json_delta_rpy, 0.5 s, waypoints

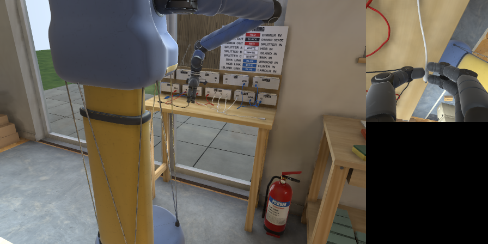R 486 -137 910, -4 11 -99, -97 -26 1, 4, tips 0 -16 159, 15 8 161, -15 12 160. Camera -963 -661 1377, 86 34 -37, 38 -93 1

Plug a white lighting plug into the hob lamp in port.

{"arm": {"position": {"x": 46.9, "y": -63.6, "z": 61.5}, "rotation": {"roll": 1.1, "pitch": 0.5, "yaw": -35.0}, "grip": 0.00, "thumb": {"thumb_x": 0.0, "thumb_y": 3.5, "thumb_z": -1.7}, "index": {"index_x": 0.0, "index_y": -1.8, "index_z": -1.0}, "middle": {"middle_x": 0.0, "middle_y": -3.2, "middle_z": -1.7}}}
